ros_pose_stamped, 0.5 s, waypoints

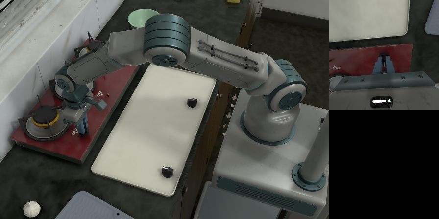R 609 163 99, 0 0 -100, -1 100 0, 11. Camera 100 828 1067, 22 -64 -74, -94 -34 1
pose: {position: {x: 0.6091, y: 0.1626, z: 0.0991}, orientation: {x: -0.007, y: 1.000, z: -0.002, w: 0.000}}
gripper: {position: 0.0107}

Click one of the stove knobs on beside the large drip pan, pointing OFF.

pose: {position: {x: 0.6097, y: 0.1623, z: 0.0855}, orientation: {x: -0.007, y: 1.000, z: -0.002, w: 0.000}}
gripper: {position: 0.0001}
